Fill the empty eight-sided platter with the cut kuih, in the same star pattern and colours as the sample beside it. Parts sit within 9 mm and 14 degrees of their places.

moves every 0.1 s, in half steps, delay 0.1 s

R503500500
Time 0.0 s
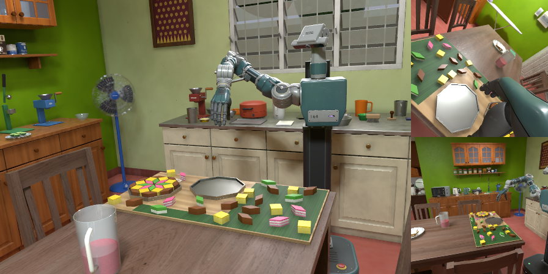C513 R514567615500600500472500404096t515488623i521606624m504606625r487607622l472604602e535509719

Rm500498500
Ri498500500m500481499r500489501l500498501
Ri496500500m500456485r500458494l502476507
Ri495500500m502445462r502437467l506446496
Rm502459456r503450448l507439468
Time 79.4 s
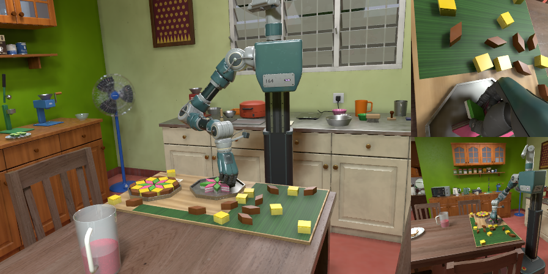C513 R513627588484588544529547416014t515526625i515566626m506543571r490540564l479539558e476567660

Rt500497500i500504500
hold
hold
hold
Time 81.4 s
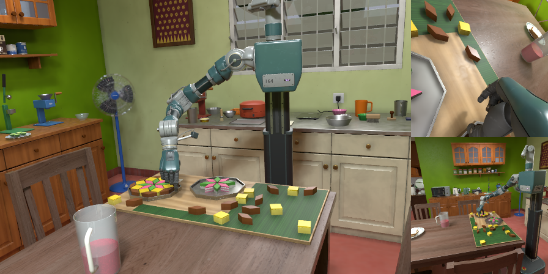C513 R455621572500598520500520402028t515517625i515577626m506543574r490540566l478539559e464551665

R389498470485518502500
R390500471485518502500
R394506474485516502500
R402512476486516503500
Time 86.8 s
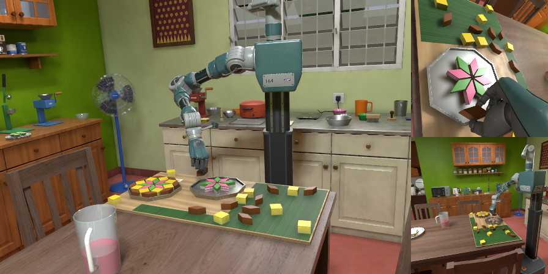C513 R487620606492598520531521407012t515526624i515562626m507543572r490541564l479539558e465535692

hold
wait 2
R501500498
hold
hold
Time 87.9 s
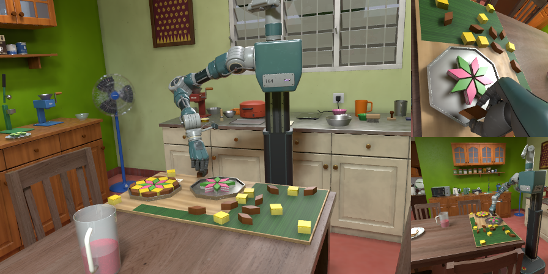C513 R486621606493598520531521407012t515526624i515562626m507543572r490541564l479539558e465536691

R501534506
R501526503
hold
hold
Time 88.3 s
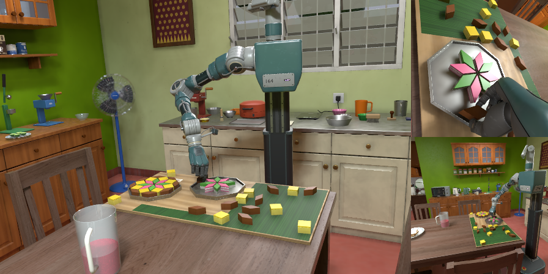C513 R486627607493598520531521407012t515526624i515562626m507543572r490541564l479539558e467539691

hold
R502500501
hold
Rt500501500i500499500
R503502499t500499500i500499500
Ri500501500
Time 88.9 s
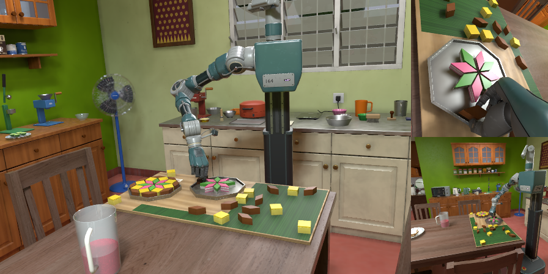C513 R486628607493598520531521407013t515526624i515562626m507543572r490541564l479539558e467540691

R502502501t500498500i500502500
Rt500498500i500503500
R502498501t500497500i499504500
R503488499t500492500i499511500m500500501r500500501
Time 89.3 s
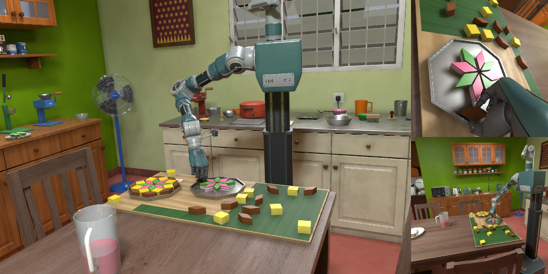C513 R486629607493598520531521407017t515523624i515565626m507543572r490541564l479539558e467540691

R503472499t501487500i500515499l500500501
R498462499498504499500t500488500i500515499m500500502
R489460495498510499500t500494500i500509500r500500501
R471470489497518498500t500499500
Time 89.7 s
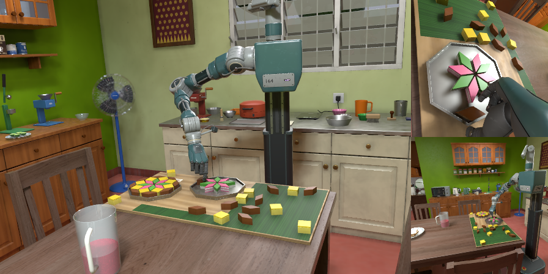C513 R485622606494598519528520406037t515510624i515582625m507543574r490541565l479539559e465536692

R451484481496526500500
R428496472496530500500
R410498463494530499500
R397498457493530500500
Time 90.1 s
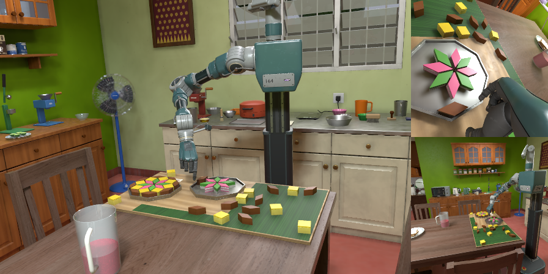C513 R474620602498598517513518402037t515511624i515583626m507543574r491541566l479539559e466536693

R394500455493530500500
R396500456494530501500e496524469
R394498458493530503500
R396498459493530503500
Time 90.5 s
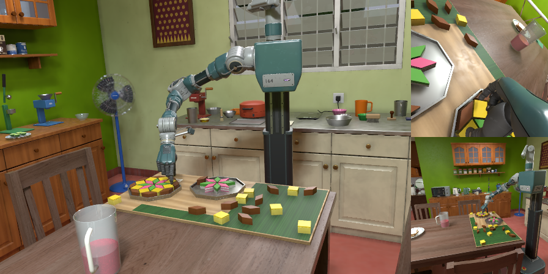C513 R453620593501599513492513401037t515511624i515583626m507543574r491541566l479539559e464538687

R396498459493530503500
R394498458493530503500
R396500459493530503500
R396500459493530503500
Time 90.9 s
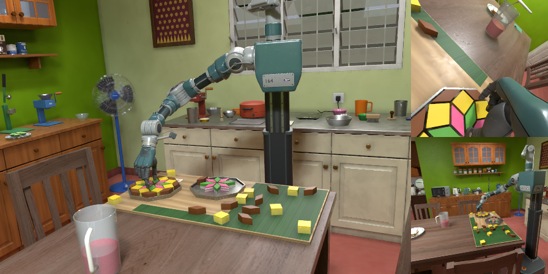C513 R431620584502600509472509404037t515511624i515583626m507543574r491541566l479539559e463544679

R396498459495530504500
R399502458494530506500
R402508460494530506500
R419514468494530506500
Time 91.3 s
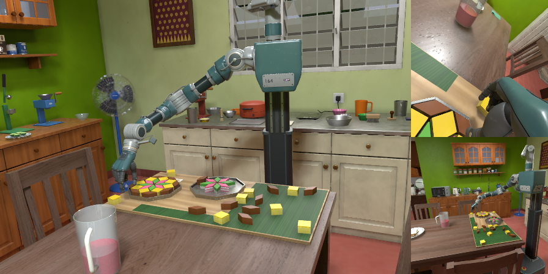C513 R410621576502600504453505412037t515511624i515583626m507543574r491541566l479539559e464550665

R441514477494530506500
R468512487497524505500
R489504495
hold
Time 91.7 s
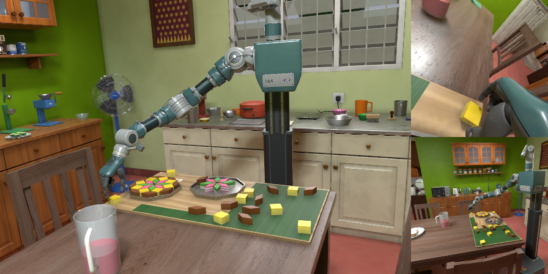C513 R399624571500600501437501422037t515511624i515583626m507543574r491541566l479539559e465554652

R503498502499500502500
hold
hold
hold
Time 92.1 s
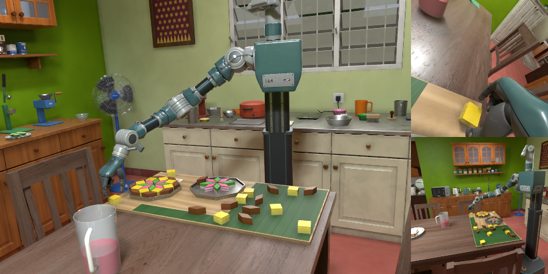C513 R399624571499600501437500422037t515511624i515583626m507543574r491541566l479539559e465554652

hold
R503496502
R504496505
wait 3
R501510498t500504500i500498500
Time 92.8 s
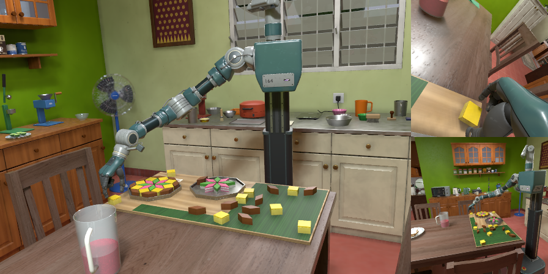C513 R399624571499600501437500422037t515511624i515583626m507543574r491541566l479539559e465554652

R501524498t500506500i500496500
R501530498i500496500
R502522501t500504500i500495500
R503510502t500503500i500495500
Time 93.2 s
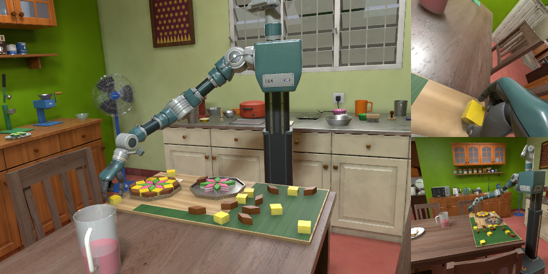C513 R398628571500600501437501422030t515516624i515579626m507543574r491541566l479539559e466556649

Rt500503500i500494500
R503498502t500504500i500494500
Rt500504500i500493500
Rt500504500i500493500
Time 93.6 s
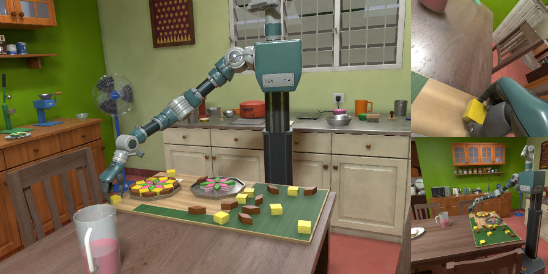C513 R399629571500600501437500422023t515520624i515572626m507543574r491541566l479539559e467556648

Rt500499500i500498500
R503496502t500502500i501497499m500500499r500500499
R503494502m500500498l500500499
R503486502t500505499i500495499r500500498l500500498
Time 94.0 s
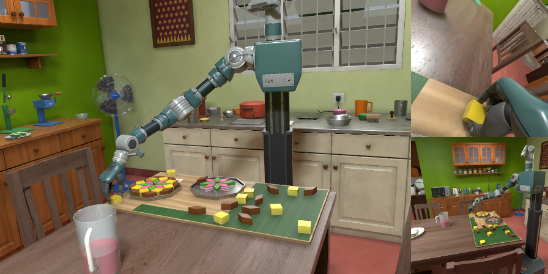C513 R399629571500600501437501422022t515520625i515569626m507543574r491541565l479539559e467556648

R503476502m500500498
R512464507497498501500
R526456511495498504500r499500499
R546454521494496506500
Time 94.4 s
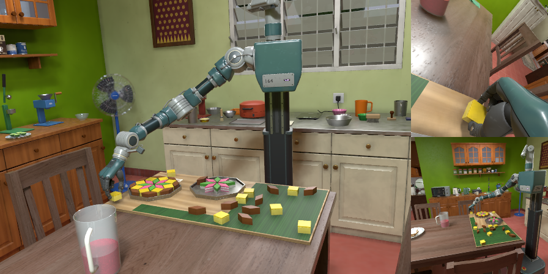C513 R400625571499600500438500422020t515521624i515569626m507543571r491541564l479539557e466555651

R567458528491494506500
R590466537492494505500
R607476544492494505500
R615488546492494505500
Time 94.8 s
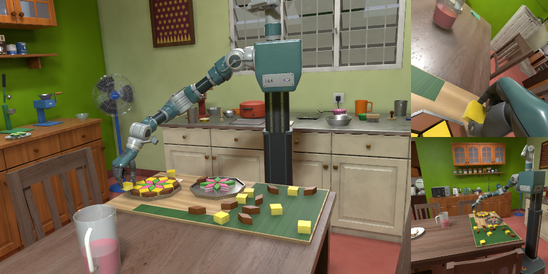C513 R413617577495600495441493420019t515521624i515568625m507543571r490540563l479540557e466552669

R615496546490494505500
R614500548490494505500
R614500548492494505500
R614500548492494505500
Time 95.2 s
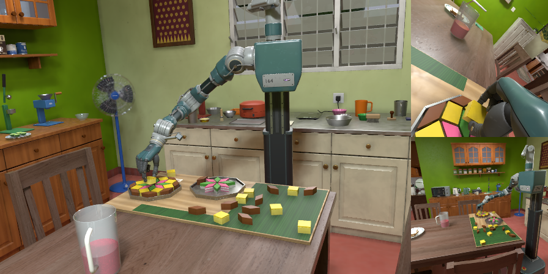C513 R436617586491599488444485418019t515522624i515568625m507543571r490540563l479540557e475555688

R612500547492494505500
R611500548491494506500
R610500547491494506500
R611500546492494505500
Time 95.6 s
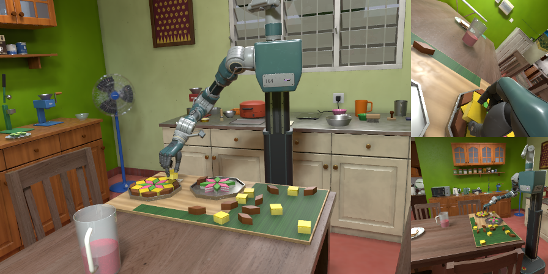C513 R460616596487597481449477417019t515522624i515568625m507543571r490540563l479540557e498561706

R611502546492492505500
R612502547491492504500
R611502546491494504500
R607502544491494504500
